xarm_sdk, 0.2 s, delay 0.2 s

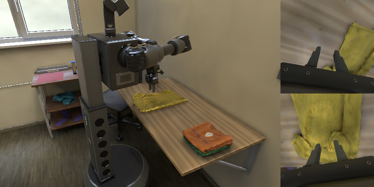R 360 7 116, 10 5 -99, 0 -100 -6, 37. L 532 205 121, 8 -14 -99, 0 -99 14, 37. Base. Camera -366 -1020 723, 46 76 -45, 85 -52 -1
right.set_servo_cartesian([360.2, 6.6, 116.2, -176.8, -5.5, -0.5])
right.set_gripper_position(283)
left.set_servo_cartesian([532.1, 204.7, 121.5, 171.7, -4.3, 0.3])
left.set_gripper_position(286)
base.move(0.0, 0.0, 0.0)

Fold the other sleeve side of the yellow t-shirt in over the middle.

right.set_servo_cartesian([405.5, -1.3, 116.5, -176.7, -7.7, -2.4])
left.set_servo_cartesian([494.5, 225.6, 120.6, 171.6, -2.0, -1.4])
